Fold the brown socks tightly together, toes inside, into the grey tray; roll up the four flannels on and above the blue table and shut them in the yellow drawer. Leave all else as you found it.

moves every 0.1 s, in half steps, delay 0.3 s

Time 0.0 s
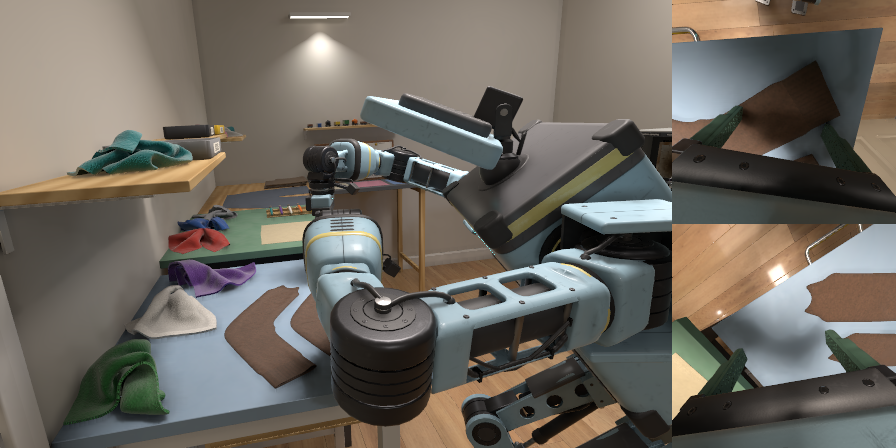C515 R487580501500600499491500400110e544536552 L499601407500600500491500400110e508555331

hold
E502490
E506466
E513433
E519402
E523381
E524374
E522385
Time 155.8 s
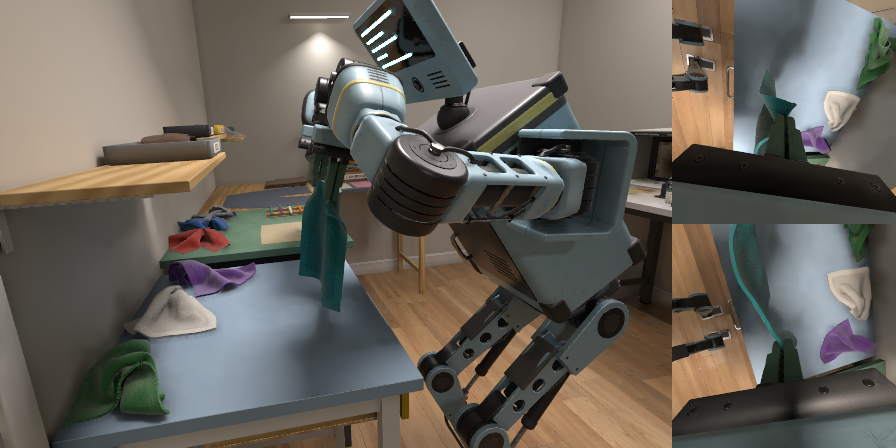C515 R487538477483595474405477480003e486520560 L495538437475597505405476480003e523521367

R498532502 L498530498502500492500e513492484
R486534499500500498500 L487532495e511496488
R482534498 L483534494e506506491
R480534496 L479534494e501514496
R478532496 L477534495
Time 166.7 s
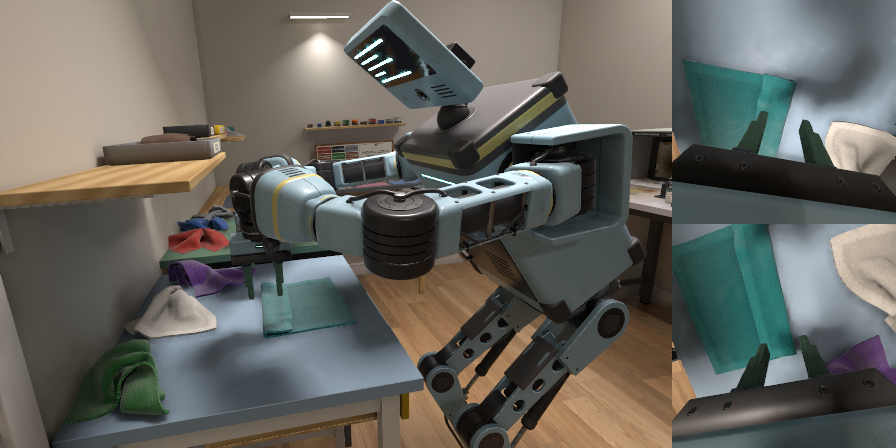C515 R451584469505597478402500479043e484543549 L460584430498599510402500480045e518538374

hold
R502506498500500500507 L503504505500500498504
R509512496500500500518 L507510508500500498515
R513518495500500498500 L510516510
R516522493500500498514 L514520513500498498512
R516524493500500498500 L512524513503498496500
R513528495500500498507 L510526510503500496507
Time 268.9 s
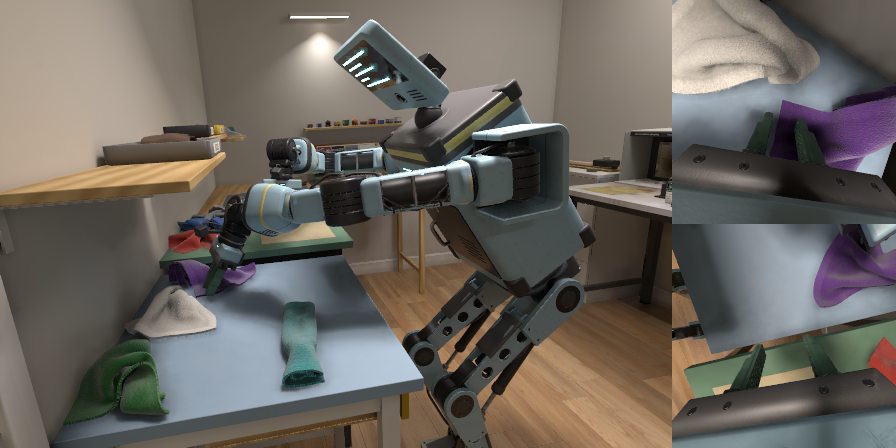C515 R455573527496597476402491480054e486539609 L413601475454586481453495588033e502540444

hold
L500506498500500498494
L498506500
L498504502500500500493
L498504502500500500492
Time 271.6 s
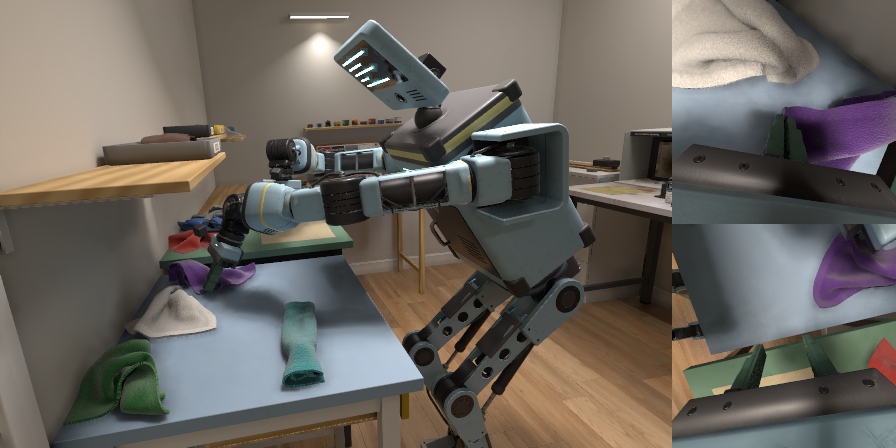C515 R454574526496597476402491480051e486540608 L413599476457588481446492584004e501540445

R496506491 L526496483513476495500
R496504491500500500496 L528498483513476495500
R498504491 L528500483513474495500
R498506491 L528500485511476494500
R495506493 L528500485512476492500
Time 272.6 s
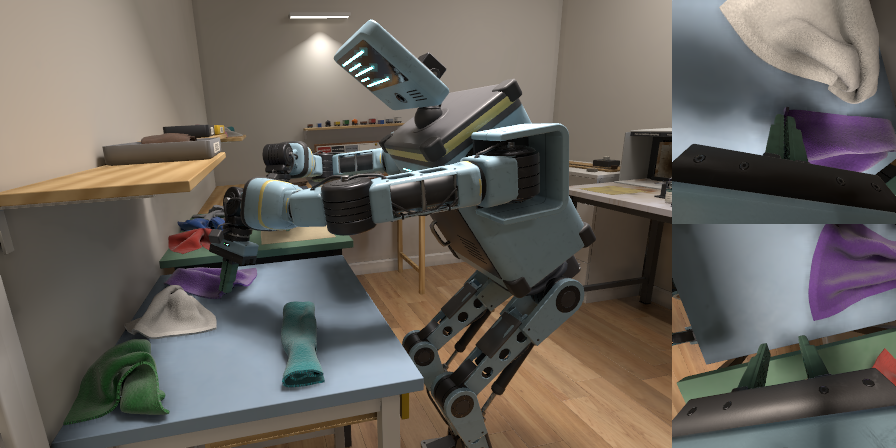C515 R453577521497597476402492480041e484541604 L427598467474595486415484550004e503540429

R494508489 L531500490513476495500
R492508488 L530500492514474493500
R490508488 L532504492512476492500
R489510485 L534502495511476494500
R489510485 L534504495513476495500
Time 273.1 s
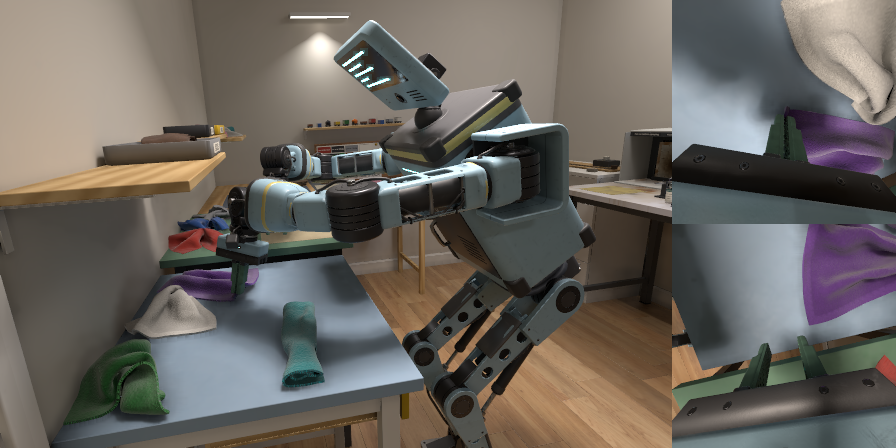C515 R451578518497597476402492480038e483542601 L436597464481598492405484527004e505540420

R487510485500500500497 L534504493513476495500
R485512483 L536506493511476494500
R483512482 L536506495511476494500
R483512482 L535506497514476493500
R483512482 L533504497513476495500
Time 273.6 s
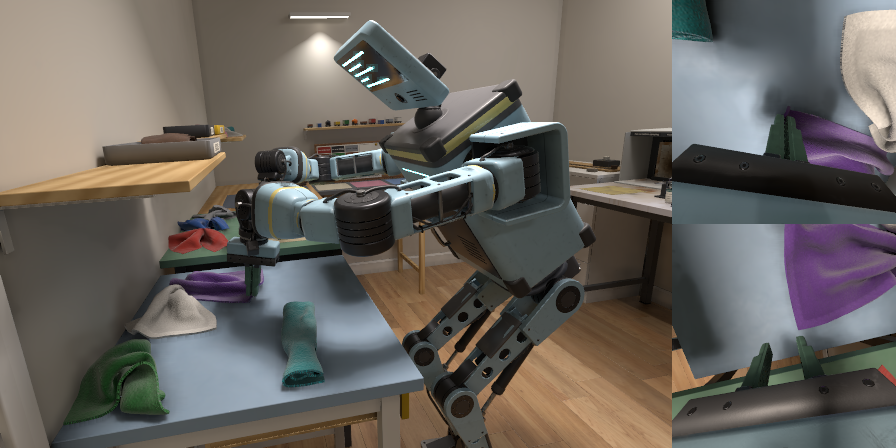C515 R448581514497597476402492480035e481543597 L445598462487599500401487503003e509543411

R485510485 L529504498509480496500
R490506490500500502497 L521504498507486495500e509502484
R495504495 L510502500
hold
L500500500500498500500
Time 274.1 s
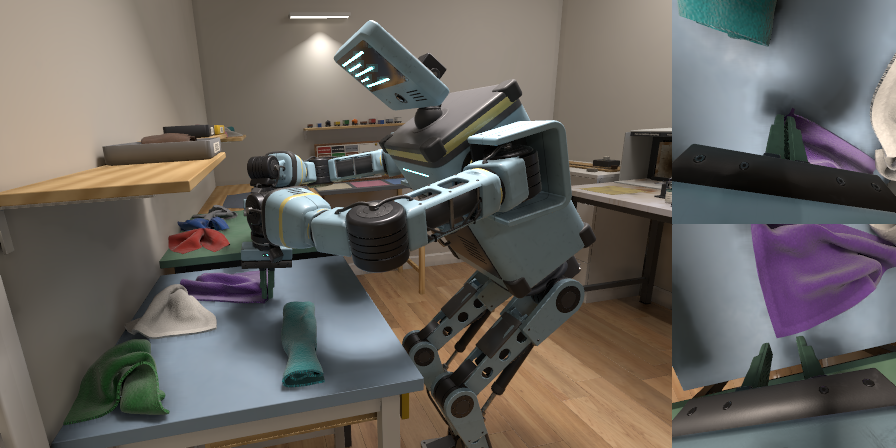C515 R443584509496597476402491480035e480544591 L454600461491599509402493481003e514547402

hold
hold
hold
R503502496
R506508491502500498500
R509514484
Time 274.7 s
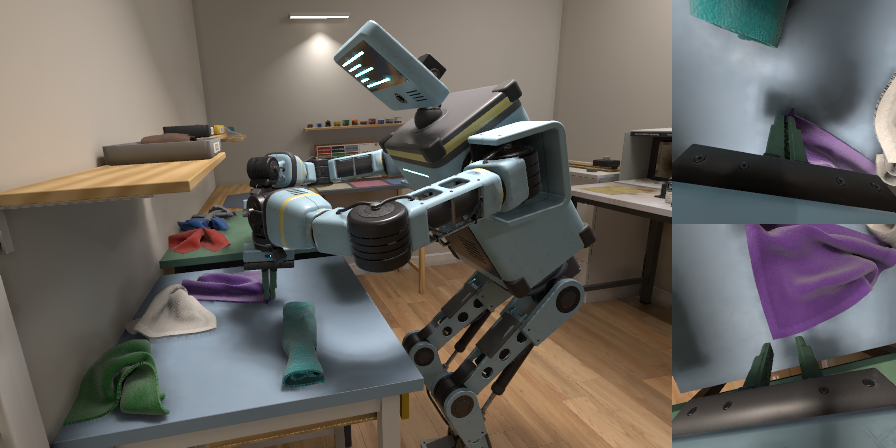C515 R443585509496597476402491480032e480544591 L455600461492599509402494479003e514547402

R510518480
R512520480
R512520482
R509524484500500498500
R509528486
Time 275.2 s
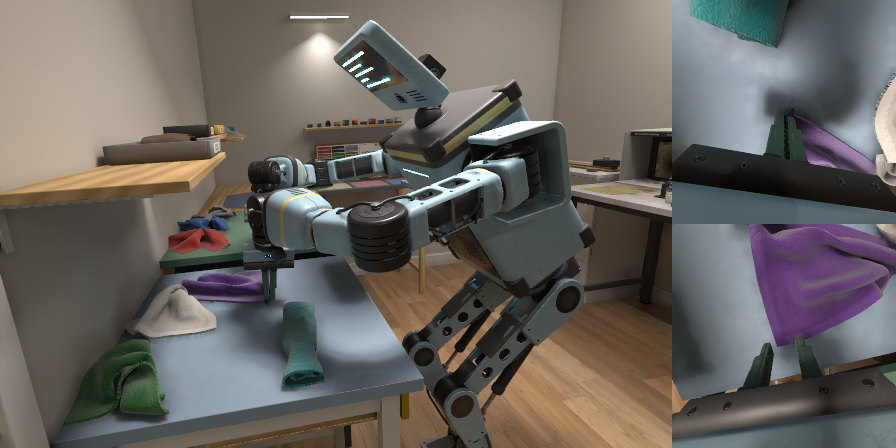C515 R446588505497597477402492480032e479546588 L455600461492599509402494479003e514547402

R506528489
R504528493
R501530496
R500530500500500498500
R500526502
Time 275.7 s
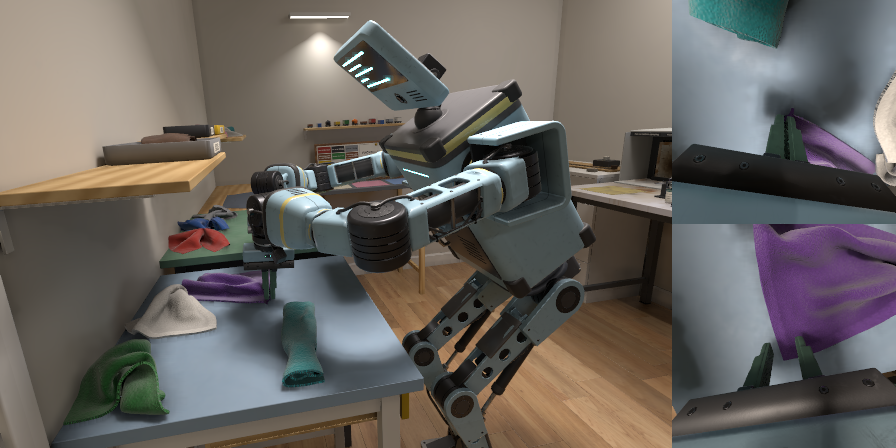C515 R448595502498597477402493480032e479549585 L455600461492599509402494479003e514547402

R500518500
R500508500
hold
hold
R500502500
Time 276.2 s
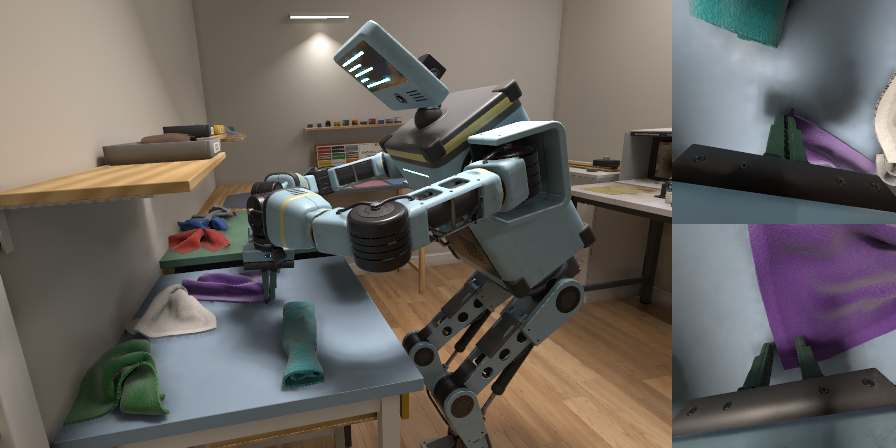C515 R448601501498597477402494480032e480552585 L455600461492599509402494479003e514547402

hold
R500504500
R500506498
R500506498
R500506498
hold
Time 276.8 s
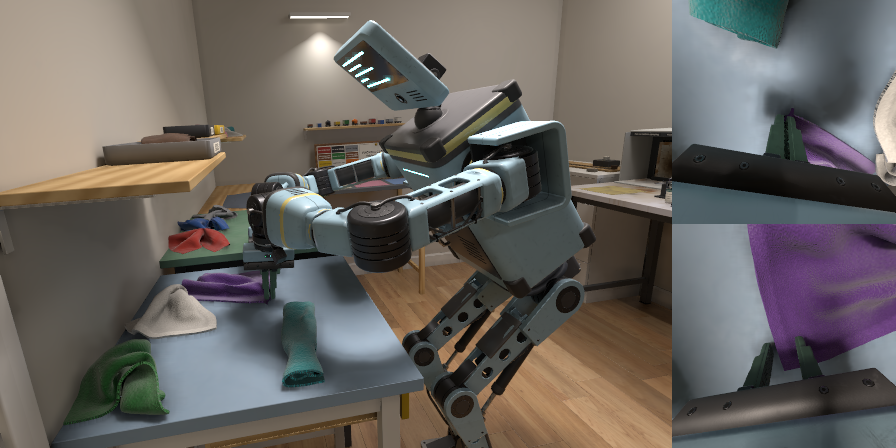C515 R448602501498597477402493480032e480553585 L455600461492599509402494479003e514547402

hold
R500504500500500500495
R498504500
R496504499500500500492
R494504499
R496504499500500500490
R496504499
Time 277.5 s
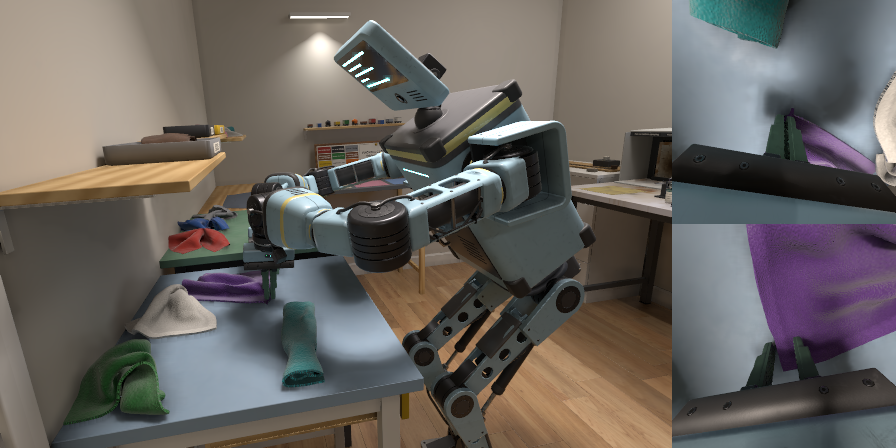C515 R447602501498597477402493480022e480553585 L455600461492599509402494479003e514547402

R496504497500500500497
hold
R496504499500500500497
R496504499
R496504499
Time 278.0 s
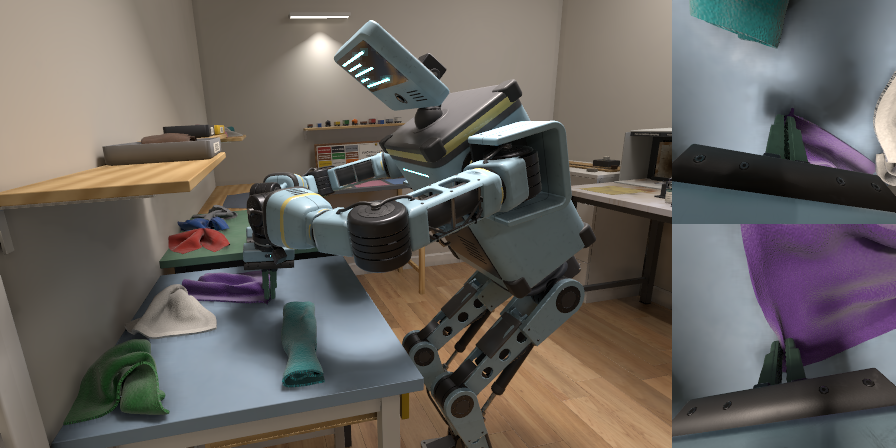C515 R446602501498597477402493480008e480552584 L455600461492599509402494479003e514547402

R496506499
R496504499
R498504500500500498490
hold
R500506500
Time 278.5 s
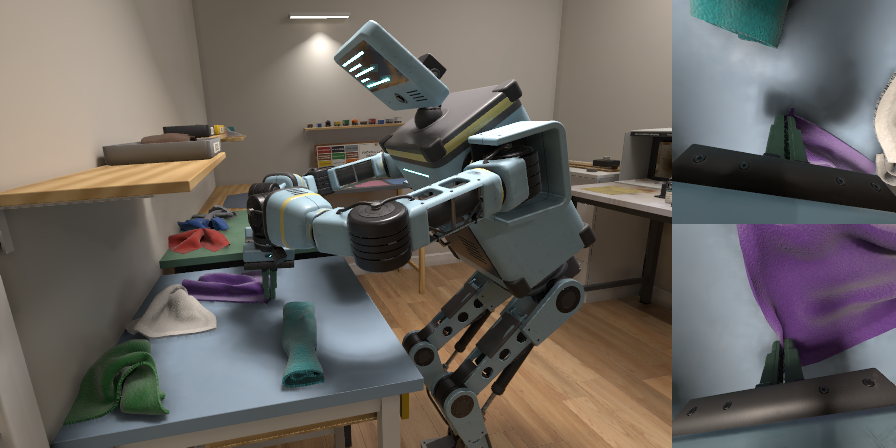C515 R445602501497597477402493480004e480552583 L455600461492599509402494479003e514547402

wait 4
R502496502 L502494502
R507484506 L503486505
R513470507 L507476506
R515460507498498500500 L511468506500500502500
R517456508 L513464507
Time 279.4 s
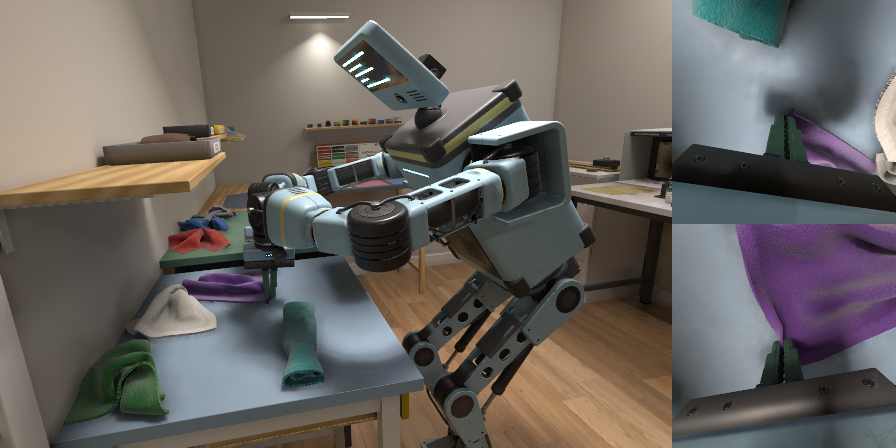C515 R446601501498597477402493480004e479552583 L455599462492599509402494479003e514547402

R519456508500500502500 L513464507
R521458506 L517462506500500500500
R521460506 L519460506
R522458504500500500500 L522460504500500502500
R524458505 L524460505
